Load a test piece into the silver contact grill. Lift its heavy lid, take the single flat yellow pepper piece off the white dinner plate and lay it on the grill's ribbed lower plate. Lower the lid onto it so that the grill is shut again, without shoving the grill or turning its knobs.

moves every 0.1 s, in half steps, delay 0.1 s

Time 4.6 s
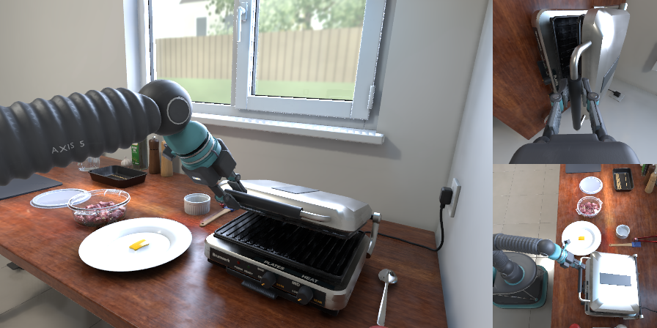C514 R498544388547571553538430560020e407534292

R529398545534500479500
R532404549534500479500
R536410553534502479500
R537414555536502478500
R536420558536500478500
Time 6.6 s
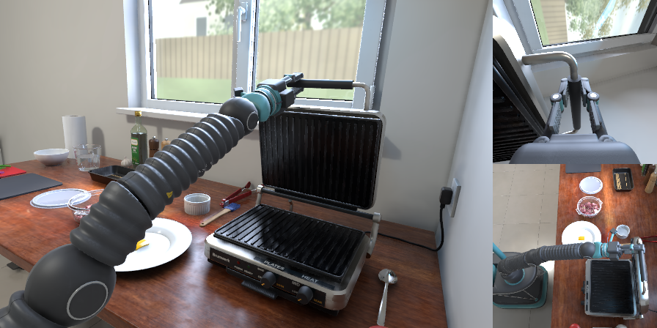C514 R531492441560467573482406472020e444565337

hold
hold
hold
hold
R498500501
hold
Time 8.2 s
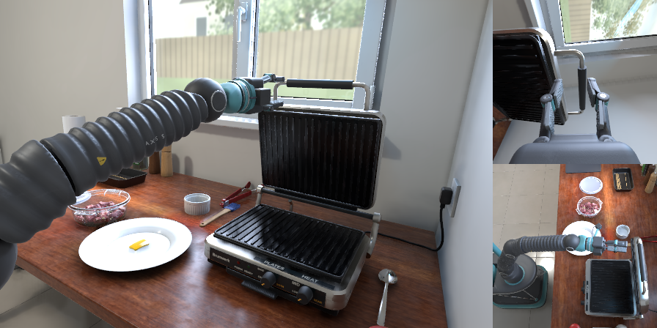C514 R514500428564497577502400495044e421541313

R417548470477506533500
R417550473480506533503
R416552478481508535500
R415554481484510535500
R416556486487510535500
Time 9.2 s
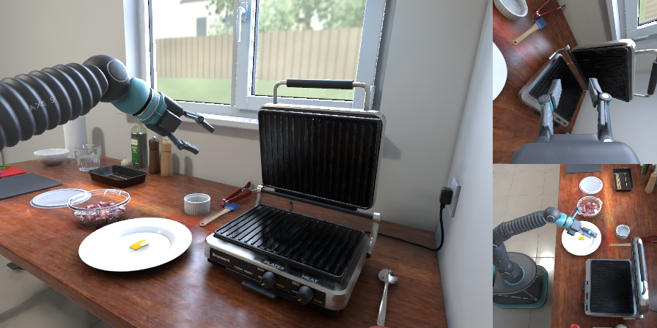C514 R470529417558555560561422512050e403535300

R433558498499518536500
R437558500503520533500
R440556500504520532500
R442554499504520532500
R446556501505520534500
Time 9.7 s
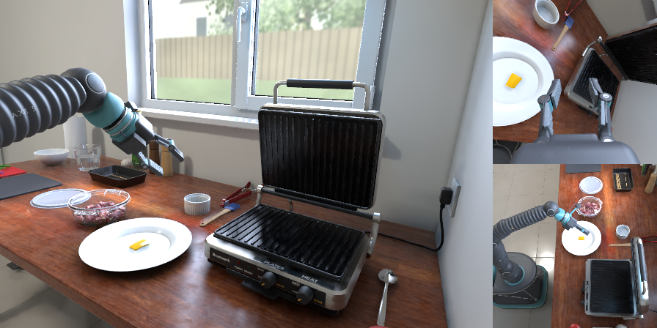C514 R453544417549570552583444498050e400534298

R450558503507522532500
R455558504507522530500
R458556504509522528500
R464556505509524528500
R466558505509524528500
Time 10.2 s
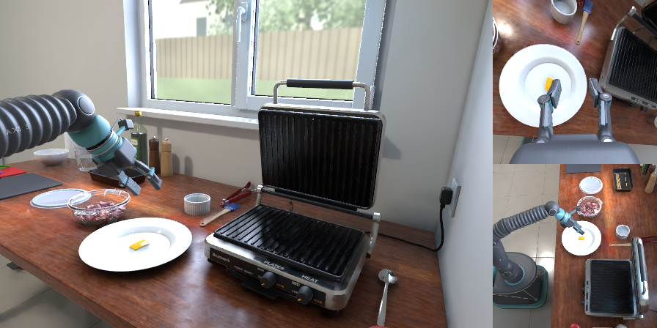C514 R440560418539579548592470476050e399534297

R472558506511524527500
R476556505511524527500
R484554505509524526500
R489550506509522521500
R495542504507514512500
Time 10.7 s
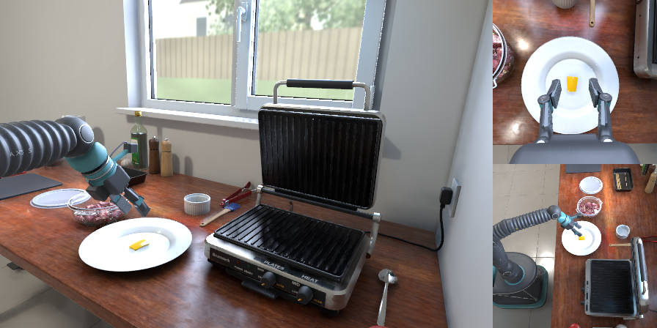C514 R434575419530582548588495453050e399534297

R497534502503506508500
R500520500
R501508502500500500500
hold
R500498500
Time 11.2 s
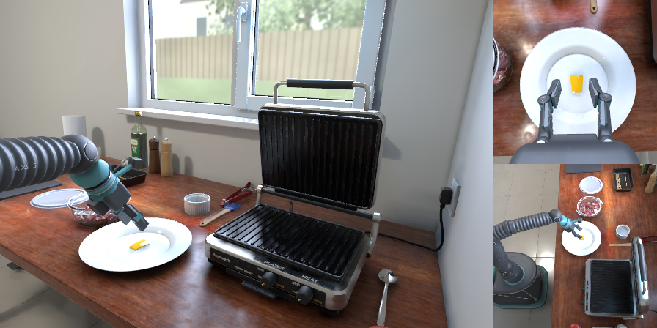C514 R433581420529583548586500449050e399534297

hold
hold
R505518504
R509538508500498500500
R510552510
R508552507
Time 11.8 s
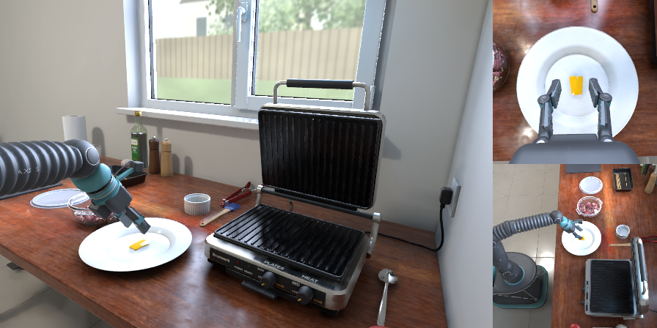C514 R435586421528583549586500450050e399534298

R505542504
R501528502
R500514500
hold
R500500500500498500503
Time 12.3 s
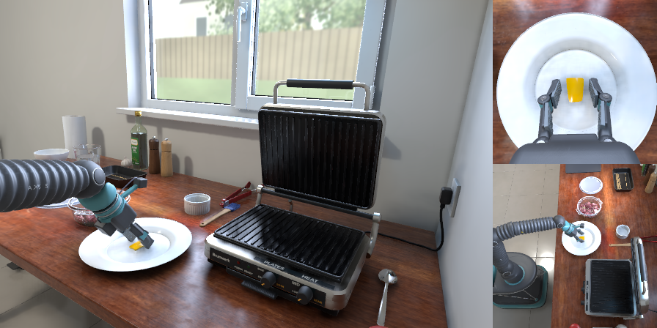C514 R435594422528583549586500450050e399535300

R500500500500498500478
hold
hold
hold
hold
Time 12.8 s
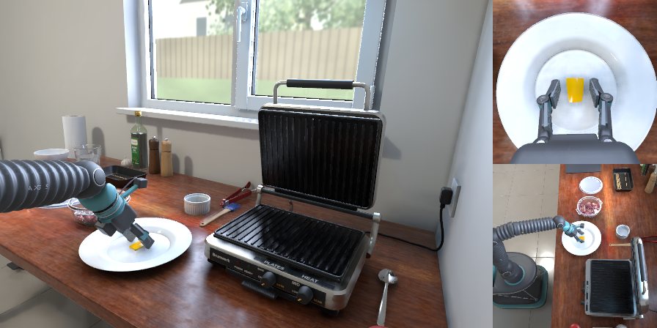C514 R435594422528583549587500451040e399535299

hold
R500496500
R502480499
R504460499
R510438500
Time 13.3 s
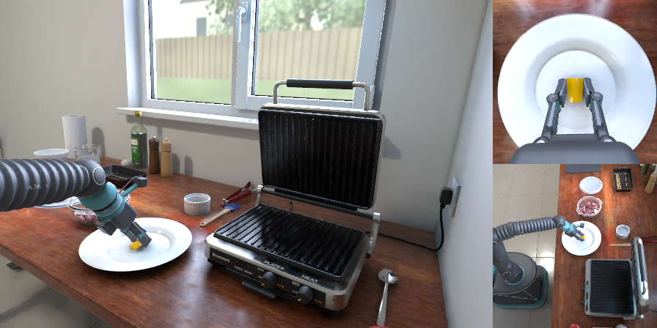C514 R436592422528583549587500451029e399535299

R517430500
R522440499
R522458499
R514478499
hold
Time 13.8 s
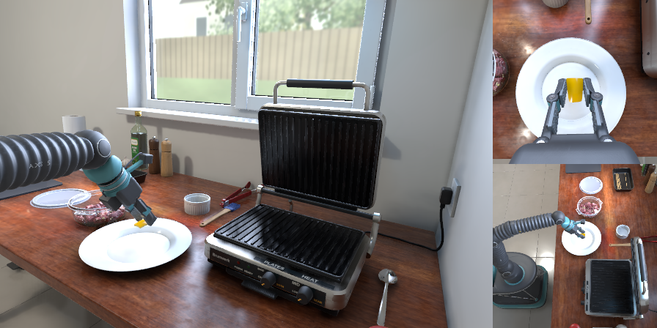C514 R440577422528583549587500451029e400535299

hold
R500500500
R503496500
R517482500500502500500
R536468498
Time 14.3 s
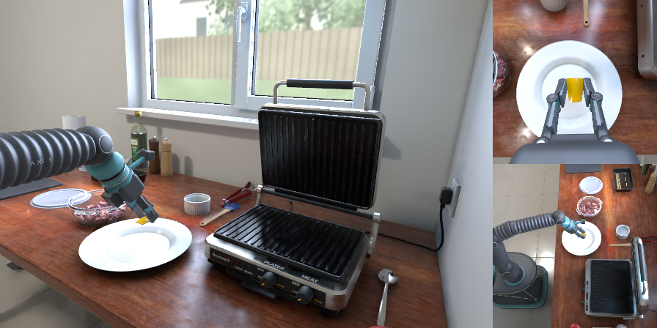C514 R442575422528583549587500450029e401535300

R561462494
R581462494502502499500
R594468494
R598472493
R602480493502502499500
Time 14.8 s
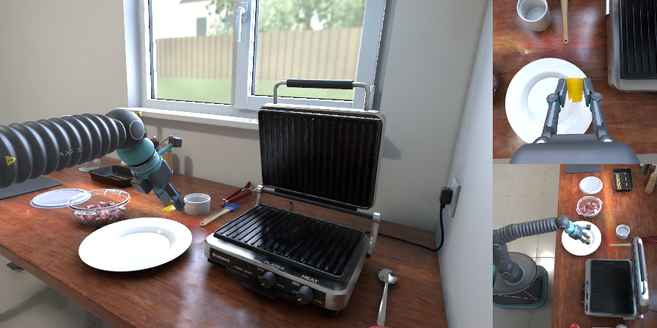C514 R463566420529582549586500449029e407536305

R603482490
R604488491502502499500
R604490491502502499500
R602494493502502499500
R602496493
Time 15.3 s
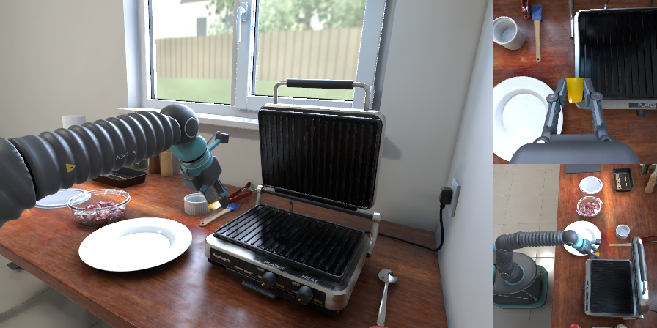C514 R491563418530582550586501448029e419541313

R605502493500502497500
R605504493
R602510493502502499500
R600516492502504499500
R592526493
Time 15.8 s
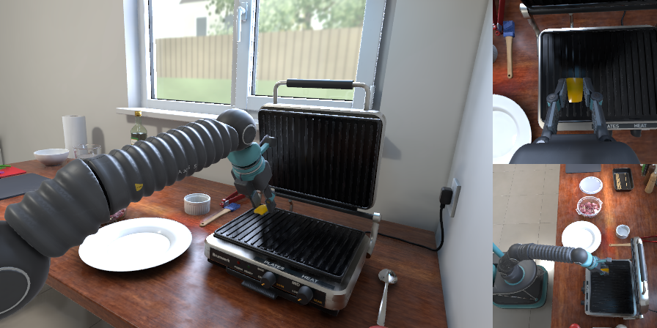C514 R519565415531581549585500447029e437551322

R581536494
R556542495502500499500
R529542498
R510532500
R502522499500500500515
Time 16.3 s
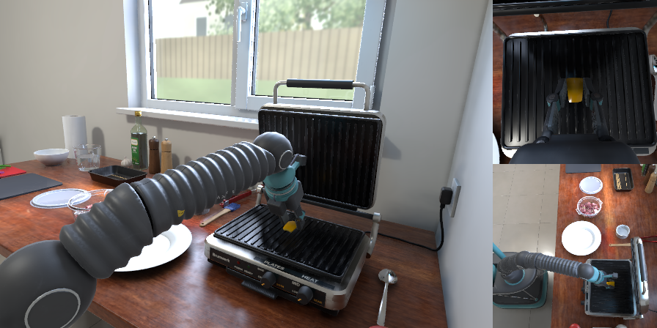C514 R532575414531581550584500446029e444556324

R499512498
hold
hold
hold
hold
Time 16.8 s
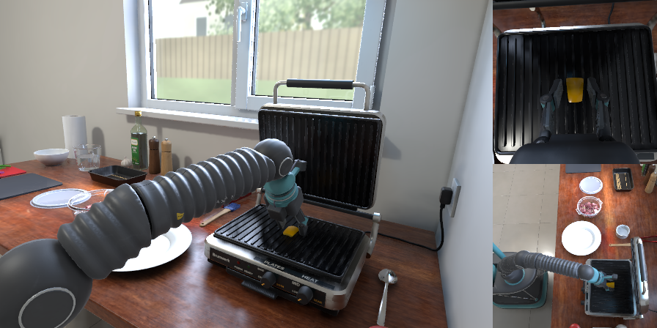C514 R531576414531581550584500447044e444555323

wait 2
R498482497504506502500
R494466495506510505500
R492456493513518510500
R494460495516524515500
R491458494520528517500
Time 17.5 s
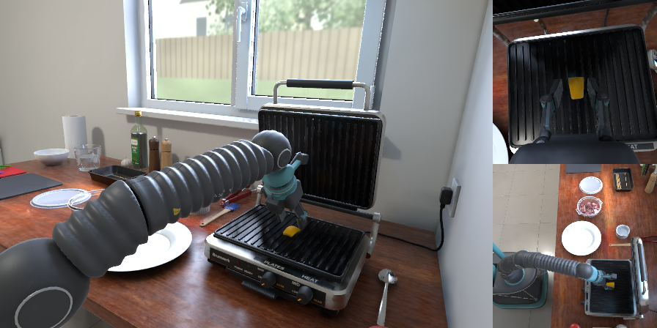C514 R530570413532579552578509439044e443554322

R491458494520528517500
R491456494520526517500
R490456497523526517500
R489454498525526516500
R487452500525526516500
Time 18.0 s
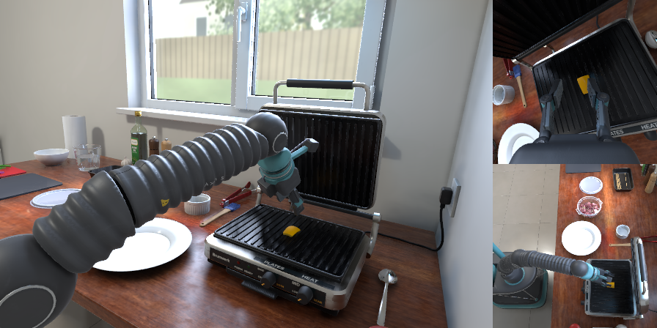C514 R528558412534573559558534426044e440551318

R488452501525526516500
R487450502525524516500
R487450502526524515500
R487446502528522514500
R486446505528522514500
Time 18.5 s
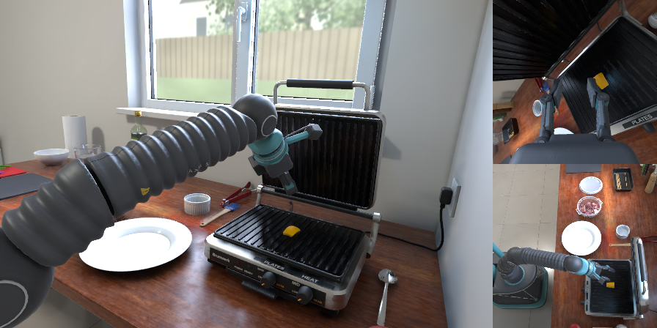C514 R524545413539563567533558426044e435547315

R488444507530522513500
R487442510531520511500
R487442512533518510500
R488440517534518509500
R488438517534518509500
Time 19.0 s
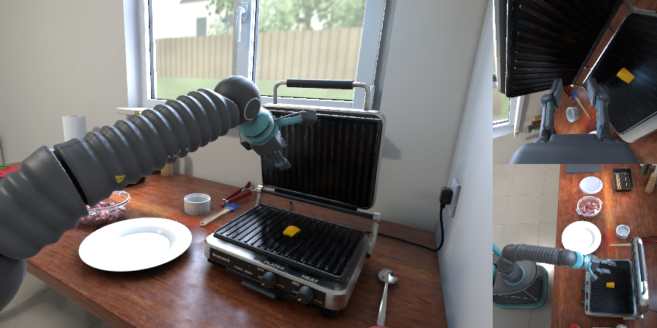C514 R521529415546548575512580442044e430544312

R492438519535516506500
R494436522536514505500
R499438528537512502500
R503440533537510499500
R505440536539510495500
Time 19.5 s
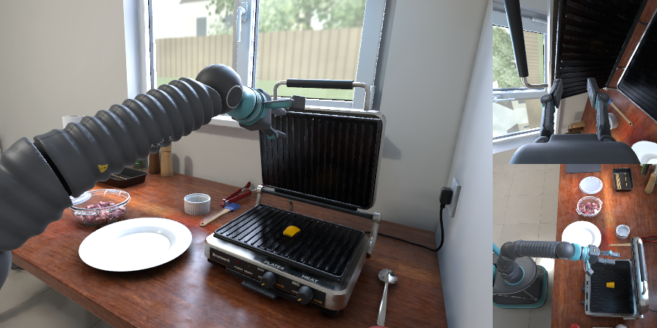C514 R520513421554524580502595470044e428544314

R509442538541508494500
R517448542540508493500
R522454546537506489500
R523458547538504487500
R528462547536504485500
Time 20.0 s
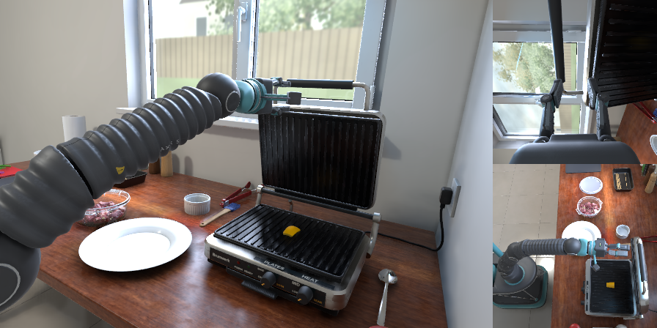C514 R523498432560492580507600505044e433550324

R529470545534502485500
R529478541531502484500
R523484530525502486500
R514490522517500490500
R509494508
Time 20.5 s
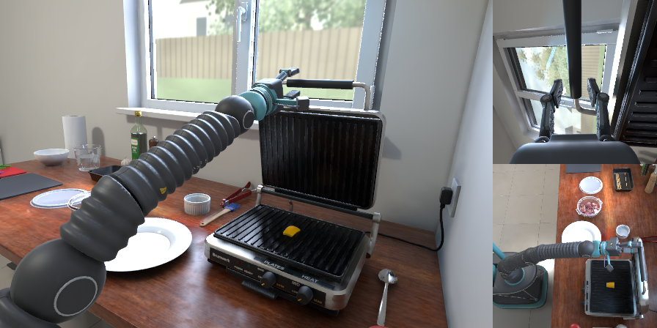C514 R530492442559465573519594530044e444566339

R505500504
hold
hold
R500500500502500499460
R500500500500500500460
